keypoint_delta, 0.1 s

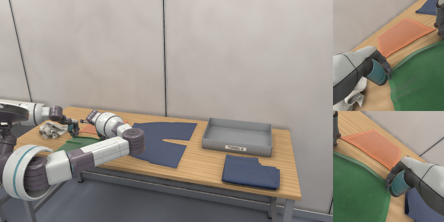R -457 978 1785, 0 100 0, 29 0 96, 0, tips 24 52 150, 30 72 154, 6 70 152. L -686 977 1852, 1 100 0, -29 1 -96, 0, tips 23 -53 150, 30 -71 154, 6 -69 152. Base. Camera 1799, -1 40 92, 100 2 0

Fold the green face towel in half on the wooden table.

R500502499500499499500499499t501522491i500481493m500493498 L500500497499500500499500500t502480491i499518493m500505498
